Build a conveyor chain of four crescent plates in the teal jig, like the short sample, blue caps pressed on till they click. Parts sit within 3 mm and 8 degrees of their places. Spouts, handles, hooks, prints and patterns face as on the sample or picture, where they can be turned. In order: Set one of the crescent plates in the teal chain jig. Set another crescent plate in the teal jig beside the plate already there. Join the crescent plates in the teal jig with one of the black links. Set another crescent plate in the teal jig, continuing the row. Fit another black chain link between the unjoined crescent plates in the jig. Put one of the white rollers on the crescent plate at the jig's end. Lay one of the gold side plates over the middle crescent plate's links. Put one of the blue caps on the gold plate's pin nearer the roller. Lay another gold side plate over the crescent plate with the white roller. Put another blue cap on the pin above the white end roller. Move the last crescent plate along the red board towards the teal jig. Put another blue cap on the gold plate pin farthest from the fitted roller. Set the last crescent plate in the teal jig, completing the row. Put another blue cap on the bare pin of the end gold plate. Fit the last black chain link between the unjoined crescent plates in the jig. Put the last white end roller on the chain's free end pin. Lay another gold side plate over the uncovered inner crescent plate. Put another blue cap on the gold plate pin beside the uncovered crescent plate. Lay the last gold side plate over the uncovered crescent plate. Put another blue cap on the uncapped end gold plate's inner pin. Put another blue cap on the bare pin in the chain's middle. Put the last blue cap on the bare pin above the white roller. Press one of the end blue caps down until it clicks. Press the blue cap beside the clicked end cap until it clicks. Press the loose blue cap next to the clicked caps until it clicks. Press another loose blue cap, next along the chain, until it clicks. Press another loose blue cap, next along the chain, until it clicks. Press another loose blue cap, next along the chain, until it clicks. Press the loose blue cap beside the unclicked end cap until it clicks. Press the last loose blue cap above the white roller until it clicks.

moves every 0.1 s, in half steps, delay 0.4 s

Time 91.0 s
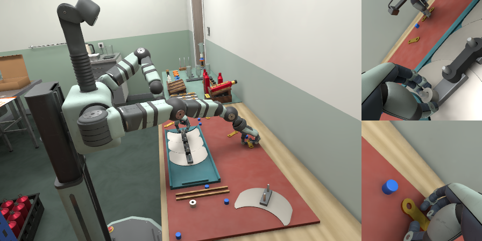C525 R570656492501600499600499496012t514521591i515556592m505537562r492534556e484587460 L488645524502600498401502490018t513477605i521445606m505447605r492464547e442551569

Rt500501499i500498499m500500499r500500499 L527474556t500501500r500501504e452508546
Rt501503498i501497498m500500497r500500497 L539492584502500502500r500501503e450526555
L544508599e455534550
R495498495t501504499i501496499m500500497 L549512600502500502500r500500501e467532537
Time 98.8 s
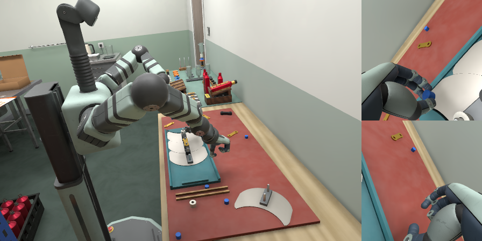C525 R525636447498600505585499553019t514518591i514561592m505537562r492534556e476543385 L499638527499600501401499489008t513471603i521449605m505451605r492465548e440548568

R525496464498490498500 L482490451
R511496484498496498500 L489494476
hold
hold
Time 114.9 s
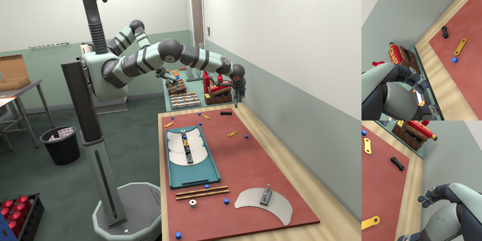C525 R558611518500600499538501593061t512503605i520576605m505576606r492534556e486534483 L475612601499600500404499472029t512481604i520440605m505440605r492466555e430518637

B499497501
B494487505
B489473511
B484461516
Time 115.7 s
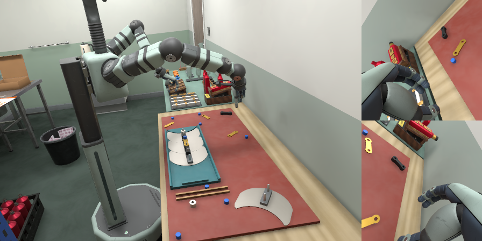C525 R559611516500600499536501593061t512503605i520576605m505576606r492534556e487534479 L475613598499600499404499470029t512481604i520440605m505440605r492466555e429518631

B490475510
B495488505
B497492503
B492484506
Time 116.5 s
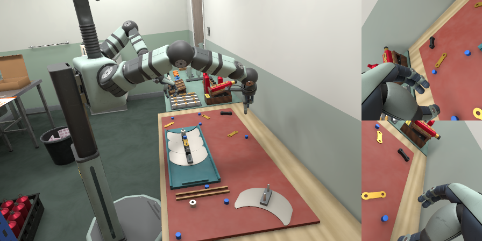C525 R564611499499600499529501596061t512503605i520576605m505576606r492534556e495534457 L474613574499600500407499463029t512481604i520440605m505440605r492466555e425519606

B480457516
B484467513
B491481508
hold
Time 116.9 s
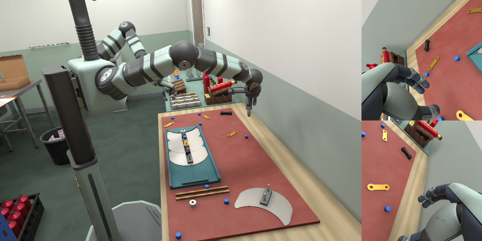C525 R566611488500600499525501597061t512503605i520576605m505576606r492534556e499534444 L473612559499600500409499460029t512481604i520440605m505440605r492466555e423518589

hold
hold
hold
hold
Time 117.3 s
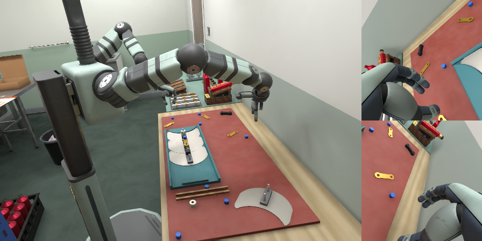C525 R569612479499600499521501598061t512503605i520576605m505576606r492534556e504534433 L474612547499600500410499456029t512481604i520440605m505440605r492466555e422519575

hold
hold
hold
hold
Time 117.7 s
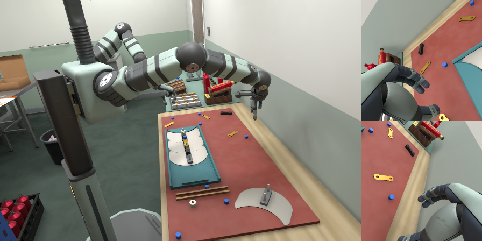C525 R569611481500600499521501598061t512503605i520576605m505576606r492534556e504534433 L473613549499600500410499456029t512481604i520440605m505440605r492466555e422518575

hold
hold
Rt501499500i500501500m500498499
Rt501495500i498505500m499482494
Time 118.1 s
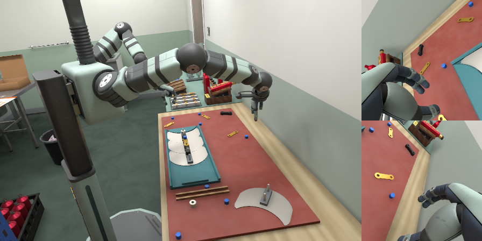C525 R569611479500600499521501598061t512503605i520576605m505576606r492534556e504534433 L473612547499600500410499456029t512481604i520440605m505440605r492466555e422518575

Rt500491500i495510500m499468480
Rt500489499i494511499m500467465
Rt500492498i495507498m501479465
hold
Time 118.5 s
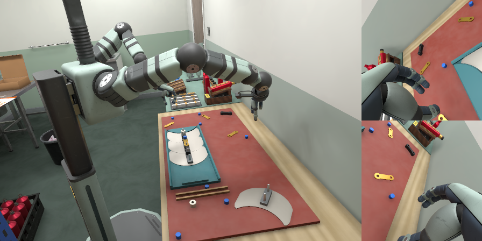C525 R569611480500600499521501598061t512503605i520576605m505576606r492534556e504534433 L473613547499600500410499456029t512481604i520440605m505440605r492466555e422518575

hold
Rt500499500m500500497
hold
hold
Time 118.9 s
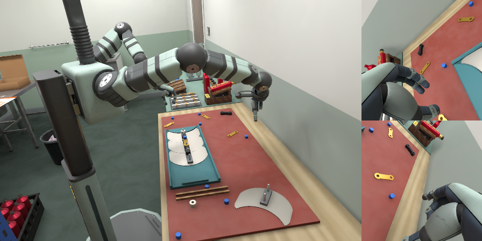C525 R569611480500600499521501598059t513492604i514588604m505538572r492534556e504534433 L473613547499600500410499456029t512481604i520440605m505440605r492466555e422518575

hold
hold
R492510512500520500500t500502501i500497501 L511510516t500503500i500497500m500497500
R487522527500542498500t500506501i500493498 L527524535500502500500
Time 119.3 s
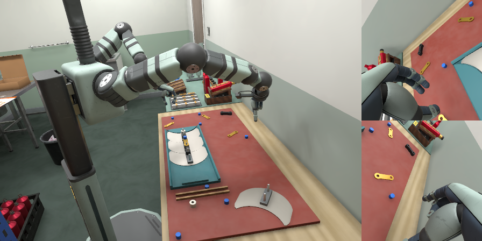C525 R569611480500600499521501598060t513489603i513586605m505537563r492534556e504534433 L473613547499600500410499456029t512481604i520440605m505440605r492466555e422518575

R485528536500554498500t500508500i500490494 L544538556
R483528538500556498500t500510495i500490489 L557548568500504498500
R483532538500558500500t500511490i500492488 L562552573500504498500
R483532538500558498500t500510488i500492492 L564554575500504498500
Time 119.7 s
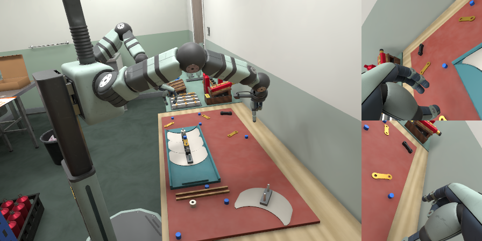C525 R568613481499600499531501595057t513491604i513584605m505537562r492534556e504534433 L475614549499600500410499456031t512483604i520439605m505438605r492466555e422519575

R485532536500556498500t500510490i500494496 L564552573500504500500
R483530536502556498500t500509495 L564552575500504500500e515564513
R483532536502558500500t500503498i501496500 L562552575500504498500
R483532538500558500500t500504499i500497500 L560554576500504498500
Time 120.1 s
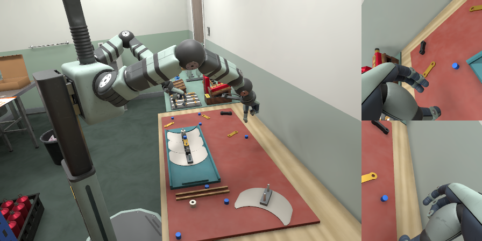C525 R566619488499600499563501578039t513503600i513571595m505537562r492534556e503532434 L486623561499600500409499458034t512484604i520437605m505437605r492466555e422529583

R483530538500558498500t500504499i500495499m500500499r500500499 L561552571502506498500
R483530538500558498500t500499500i500499500m500499500r499500500 L555550562
R481532536502558500500t500499500i500499500m500499500r499500500e502542589 L540544545500502498500
R481532536502558500500t501500500i500502500m500500501r500500501 L522534526500502498500
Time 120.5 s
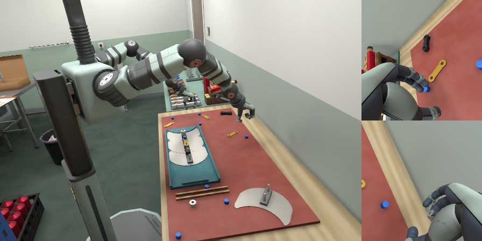C525 R563627497500600499591501540025t513513591i513564591m505537562r492534556e505533444 L502637579499600499408498461034t512484604i520437605m505437605r492466555e426542586

R482532534500558500500i500501500r501500500 L507518513
R481530536500558500500t500501500
R481532536500558500500
R482532534500556500500
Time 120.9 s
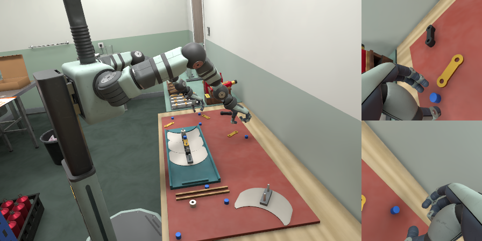C525 R561633504500600499600500505022t513514590i514562591m505536562r491534555e506538462 L512646590499600499407498463034t512484604i520437605m505437605r492466555e431556582

R485528526500546500500
R487520517500534498500
R492518510500530498500e447568564
R491518508500528500500e435588562
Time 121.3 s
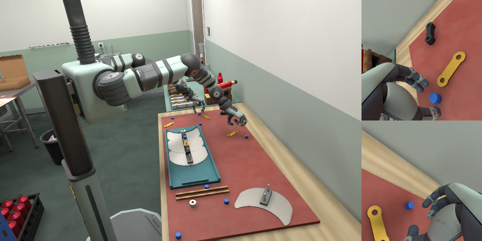C525 R558641513500600499591500458022t513516590i514563591m505536563r492534555e502550481 L513649592499600499407499464034t512484604i520437605m505437605r492466555e432559581

R494516509502524500500e438594545
R492512512504520497500e452578524
R491508518504516497500e471548510
R490508510500516500500e487516505
